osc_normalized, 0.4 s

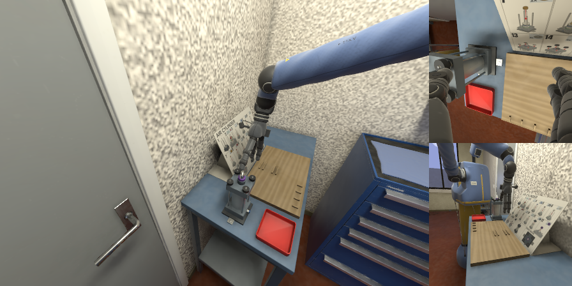R 691 -32 174, -33 13 -94, 87 -34 -35, 152, tips 0 -88 178, 15 91 178, -15 91 178. Base. Camera 144 13 619, 81 17 -56, 20 -98 0

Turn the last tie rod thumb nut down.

[-0.098, 0.092, -0.003, 0.000, 0.000, 0.000, -1.00, 0.000, -0.013, -0.009, 0.000, 0.000, 0.000, 0.000, 0.000, 0.000, 0.001, -0.001, -0.002]
